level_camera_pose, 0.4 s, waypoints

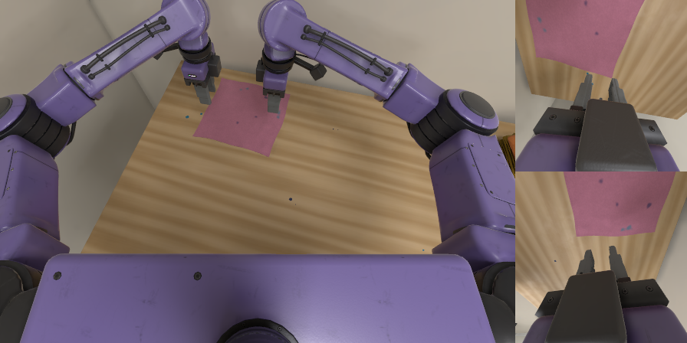R 44 506 421, 0 100 -1, 19 1 98, 30. L -132 507 451, 0 100 0, -18 -1 -98, 33. Base. Head 0 66. Camera 656, 0 91 41, 100 0 0
R511626355500600499519501598030 L467627363500600500482499402033 B500500500 E500500

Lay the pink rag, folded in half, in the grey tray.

R508648368500600501529500596030 L469648379500600500471500404033 E500499
